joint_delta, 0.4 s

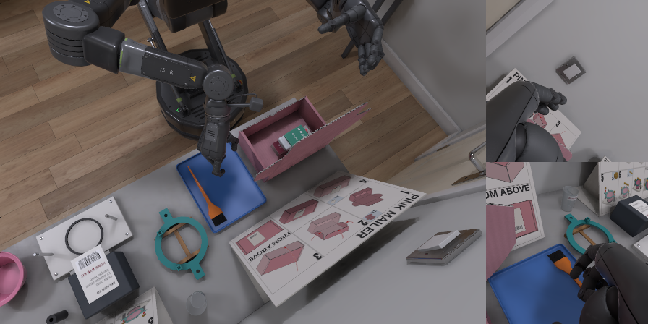R joints 128 39 -118 99 67 -75 127, 632 -223 122, 30 22 -93, 57 -82 -1, 37, tips 15 11 113, 15 83 114, 6 44 74, -10 40 66, -21 39 59. L joints 76 24 -27 109 40 -58 113, 606 51 403, 34 -94 6, -94 -34 0, 96, tips 15 12 123, 21 -106 124, 4 -106 125, -13 -107 122, -28 -104 102. Torso joints 165. Base. Camera 822 -371 851, -22 23 -95, 50 86 9

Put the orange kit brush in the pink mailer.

R480494464412510448577499t500500500i501499499m500500500r500500500l500500500 L501500500499500500500500 B500500500
